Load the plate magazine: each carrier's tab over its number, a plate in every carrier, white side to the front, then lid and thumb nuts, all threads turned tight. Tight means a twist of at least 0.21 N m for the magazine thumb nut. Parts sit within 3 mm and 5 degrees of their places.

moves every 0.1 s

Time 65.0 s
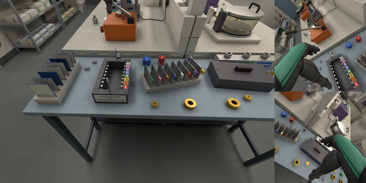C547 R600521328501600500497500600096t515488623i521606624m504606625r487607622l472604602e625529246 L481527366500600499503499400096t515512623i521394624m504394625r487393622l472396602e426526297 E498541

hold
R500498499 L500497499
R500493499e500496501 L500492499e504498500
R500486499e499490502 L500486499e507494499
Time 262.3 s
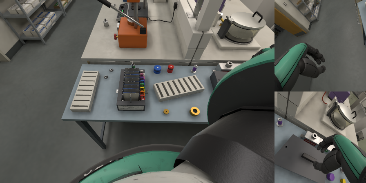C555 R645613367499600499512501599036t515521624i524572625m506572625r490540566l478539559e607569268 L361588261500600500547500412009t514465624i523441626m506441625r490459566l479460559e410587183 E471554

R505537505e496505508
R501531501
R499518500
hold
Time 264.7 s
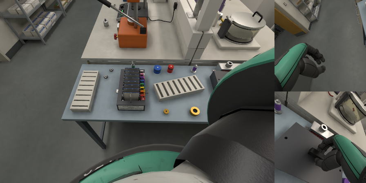C555 R646637370500600500510500599014t515533623i523562624m506562624r490540564l479539558e603574276 L361588261500600500547500412009t514465624i523441626m506441625r490459566l479460559e410587183 E471554

Rt503526489i498488496m499488495r500500497l501501497
Rt503526489i498487496m499486495r500500497
Rt503526489m499486494r500500497l500500498
Ri499486495r500500497l500500498
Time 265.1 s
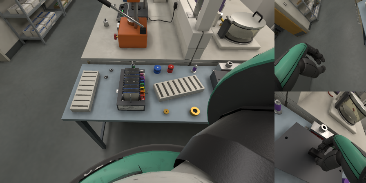C555 R646637370500600500510500599012t515534623i523561625m506561624r490540561l479540555e603574276 L361588261500600500547500412009t514465624i523441626m506441625r490459566l479460559e410587183 E471554

Ri499487495r500500497l500500498
Rt503525490i498488496m499488495l500501498
Rt502524490i498489496r500501498l500501498
R500497500m500489495r500501498l500501498
R500488500t502523491
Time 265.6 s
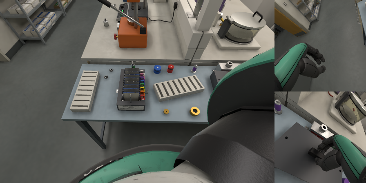C555 R646637370500600500510500599012t515533623i523561625m506561624r490540557l478541552e603574276 L361588261500600500547500412009t514465624i523441626m506441625r490459566l479460559e410587183 E471554

R501476500t502522491i499490496r500501499l500501499
R501459500
R500444499t502521492r499501499
R500433499m499490495r499501499
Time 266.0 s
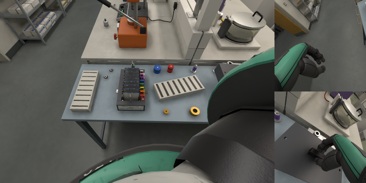C555 R646619370500600500510500599012t515533623i524561624m507561624r490541556l478542551e606570272 L361588261500600500547500412009t514465624i523441626m506441625r490459566l479460559e410587182 E471554

R497431499i498491497r500502499
R480441499500494500500
R459457499500487500500e504494490
R442476497500482500500e501501488
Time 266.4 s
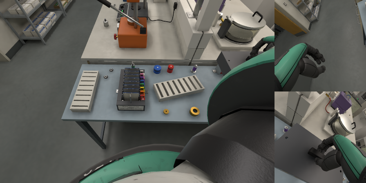C555 R635598370501600500499500600013t515533623i523561625m506561624r490543556l478542551e609566268 L361588261500600500547500412009t514465624i523441626m506441625r490459566l479460559e410587182 E471554

R433490496500479500500t502522491i499489496m499489495e498505489
R429498496500477501500e497507492
R428498497500477501500
R428499497500477501500
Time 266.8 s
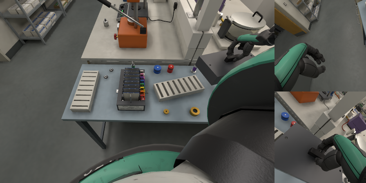C555 R605598368501600500467500595012t515534623i524561625m506561624r490543556l478542551e608568265 L361588261500600500547500412009t514465624i523441626m506441625r490459566l479460559e410587183 E471554

R428498497500478501500
R428498497500478501500
R428498497500477501500e501495514
R428498497500477501500e502492519
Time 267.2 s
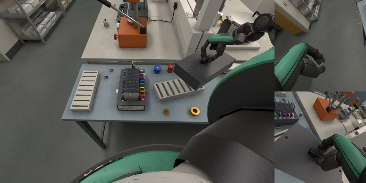C555 R576598367501600500439501579012t515534623i524561625m506561624r490543556l478542551e608568268 L361588261500600500547500412009t514465624i523441626m506441625r490459566l479460559e410587183 E471554

R428498497500477501500e501491524
R427498497501477501500e500488530
R427497497501477501500
R426497497501478501500
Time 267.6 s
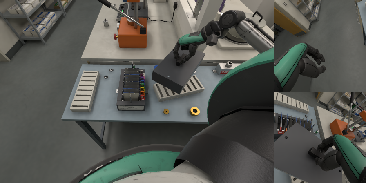C555 R545598365501600500417501555012t515534623i524561625m506561624r490543556l478542551e608563281 L361588261500600500547500412009t514465624i523441626m506441625r490459566l479460559e410587182 E471554

R428497498500478501500
R440497498500481501500
R454497499501486501500e487485533
R461498499501488502500e478516523
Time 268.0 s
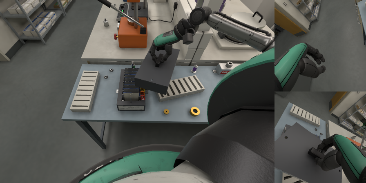C555 R523598364501600500406501533012t516534623i524561625m506561624r490543556l478542551e605552298 L361588261500600500547500412009t514465624i523441626m506441625r490459566l479460559e410587182 E471554

R455498498500486502500e464540522
R442498497500482501500e449544528
R435497497501481500500
R441496497501483500500
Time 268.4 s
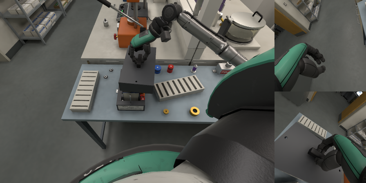C555 R499598364501600500400501509012t515534623i524561625m506561624r490543556l478542551e586567309 L361588261500600500547500412009t514465624i523441626m506441625r490459566l479460559e410587182 E471554

R459496497501487501500
R481497498
hold
hold
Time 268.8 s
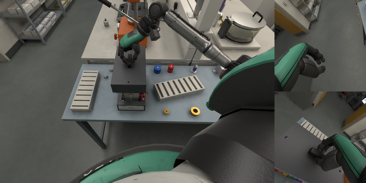C555 R492598363500600500400500501012t515534623i524561625m506561624r490543556l478542551e577570314 L361588261500600500547500412009t514465624i523441626m506441625r490459566l479460559e410587183 E471554

hold
R500498500500500500500
R499499500
R501504499499500500500
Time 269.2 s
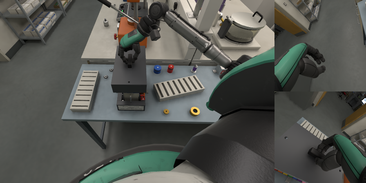C555 R492598363500600500400500501012t515534623i524561625m506561624r490543556l478542551e577570314 L361588261500600500547500412009t514465624i523441626m506441625r490459566l479460559e410587182 E471554

R503510498499501501500
R504514498499501501500
R503516498499501500500
R501519499
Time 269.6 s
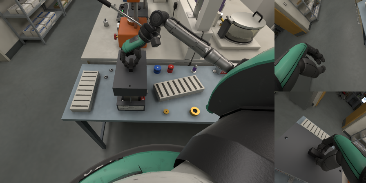C555 R493605363499600498400499502012t515534623i524561625m506561624r490543556l478542551e578571312 L361588261500600500547500412009t514465624i523441626m506441625r490459566l479460559e410587183 E471554

R499521499
R499521500
R500519500
R501511500
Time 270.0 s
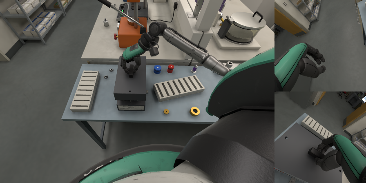C555 R493614363500600498400500502012t515534623i524561625m506561624r490543556l478542551e578574310 L361588261500600500547500412009t514465624i523441626m506441625r490459566l479460559e410587182 E471554

R501503499
R500499499
Rt501522492r499500500
hold
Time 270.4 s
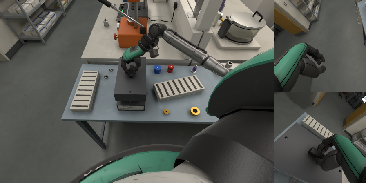C555 R493614363500600499400500502012t515534623i524561625m506561624r490543556l478542551e578574310 L361588261500600500547500412009t514465624i523441626m506441625r490459566l479460559e410587183 E471554

R500501499500500501500
R500505498501500501500
R500507498
R499507499t501521492
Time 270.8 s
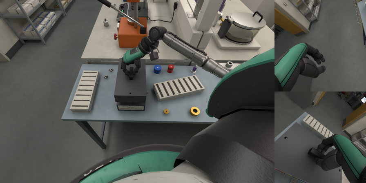C555 R493617362499600499400499502012t515534624i524561625m506561624r490543556l478542551e578575309 L361588261500600500547500412009t514465624i523441626m506441625r490459566l479460559e410587182 E471554

R500506500
R500504500
R499501500t501520492i498490496
R497500499
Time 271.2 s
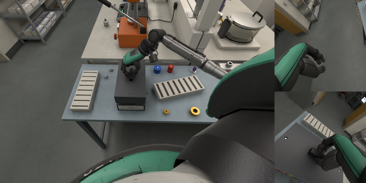C555 R492619362499600499400499502013t515533623i523561624m506561624r490543556l478542551e578576308 L361588261500600500547500412009t514465624i523441626m506441625r490459566l479460559e410587182 E471554

R499499498
R501499497
R503499499t502522492
R503500501
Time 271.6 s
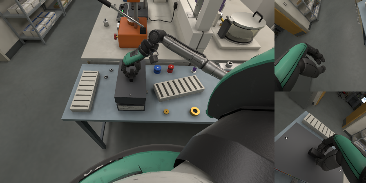C555 R493619362499600499400499502013t515533623i523561624m506561624r490543556l478542551e578576308 L361588261500600500547500412009t514465624i523441626m506441625r490459566l479460559e410587182 E471554

R501499502
R499499503
R498499501
R498500499
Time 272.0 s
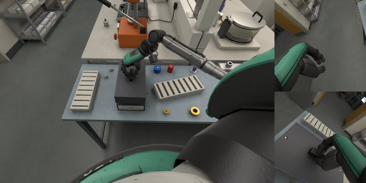C555 R492620363499600499400499502013t515533624i523561624m506561624r490543556l478542551e577576308 L361588261500600500547500412009t514465624i523441626m506441625r490459566l479460559e410587183 E471554

R499501499
R500502499
R501501499
hold
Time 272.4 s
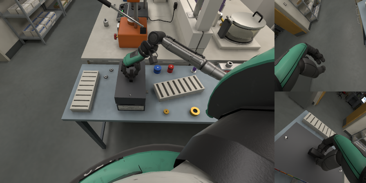C555 R493621362499600499400499502013t515533624i523561624m506561624r490543556l478542551e577576308 L361588261500600500547500412009t514465624i523441626m506441625r490459566l479460559e410587182 E471554

hold
hold
R500500500
R500503500
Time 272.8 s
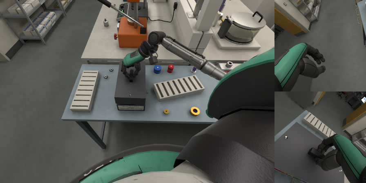C555 R493621362499600499400499502013t515533624i523561624m506561624r490543556l478542551e577576308 L361588261500600500547500412009t514465624i523441626m506441625r490459566l479460559e410587182 E471554

R501504500
R501504500500500499500
hold
hold
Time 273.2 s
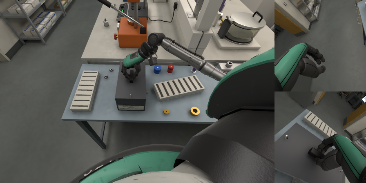C555 R493623362500600499400500502013t515533624i523561624m506561624r490543556l478542551e577577308 L361588261500600500547500412009t514465624i523441626m506441625r490459566l479460559e410587183 E471554

hold
R500501500t501516494i499492497m500491496
Rt500506498i500497499m500497499
Rt500499500i500501500m500501500
Rt500499500i500501500m500501500
Rt500498500i500502500m500502500
Rt500498500i500502500m500502500
Rt500493500i500506500m500506500r500499501l500499501
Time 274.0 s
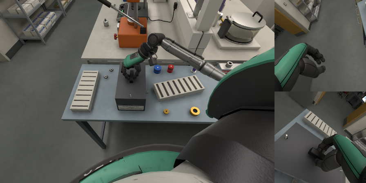C555 R493623362500600499400500502019t515530624i523564624m506564625r490543556l478542551e577577308 L361588261500600500547500412009t514465624i523441626m506441625r490459566l479460559e410587183 E471554

Rt500488501i500512501m500511501r500499502l500500503
Ri500510501r500498506l500499504
Rm500507500r500499504l501498506
hold
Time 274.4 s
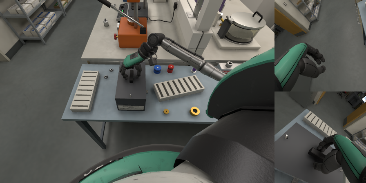C555 R493623362500600499400500502041t515519625i523575625m506575625r490541561l478540557e577577308 L361588261500600500547500412009t514465624i523441626m506441625r490459566l479460559e410587183 E471554

R499500500r500498503l501500502
Rr500498503l500500502
R500497500i501500500
R500492500r500500502
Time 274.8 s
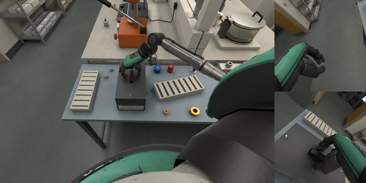C555 R493623362500600499400500502042t515518625i524575625m506576625r490539564l478540559e577577308 L361588261500600500547500412009t514465624i523441626m506441625r490459566l479460559e410587183 E471554

R501480500l501499501
R504469497r500501501
R521469486r500501501
R538477474
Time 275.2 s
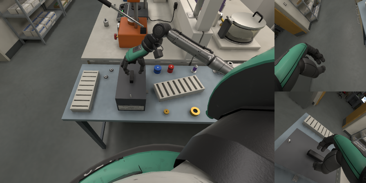C555 R498611358500600500400500502042t515518625i524575625m506576625r490540566l479539560e582573308 L361588261500600500547500412009t514465624i523441626m506441625r490459566l479460559e410587182 E471554

R544488469500500500500
R542496470e548465476
R539500472500501500500e544455478
R533501475e535457480
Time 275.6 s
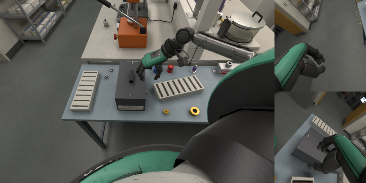C555 R514609346499600501400499503042t515518625i524575625m506576625r490540566l479539560e602559298 L361588261500600500547500412009t514465624i523441626m506441625r490459566l479460559e410587183 E471554

R527501478e523481475
R526500480e513510466
R528501479e508522459
R536507474e507523449
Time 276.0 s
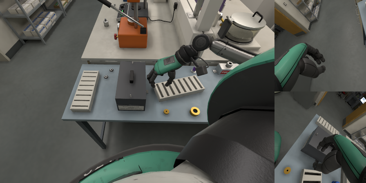C555 R526609337499600501400499503042t515518625i524575625m506576625r490540566l479539560e610558284 L361588261500600500547500412009t514465624i523441626m506441625r490459566l479460559e410587183 E471554

R543513469
R537525474
R523536484
R509545493499500499500
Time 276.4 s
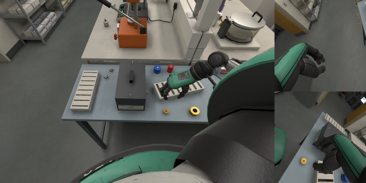C555 R538621329499600500400499503042t515518625i524575625m506576625r490540566l479539560e610565264 L361588261500600500547500412009t514465624i523441626m506441625r490459566l479460559e410587183 E471554

R502547498
R500542501
R500536500
R500522499
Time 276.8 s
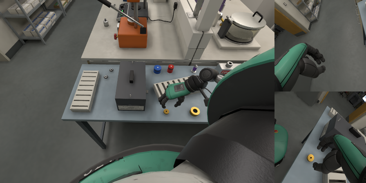C555 R539638328500600500400500503042t515518625i524575625m506576625r490540566l479539560e608568264 L361588261500600500547500412009t514465624i523441626m506441625r490459566l479460559e410587182 E471554

R500508499
hold
hold
hold
Re494509494
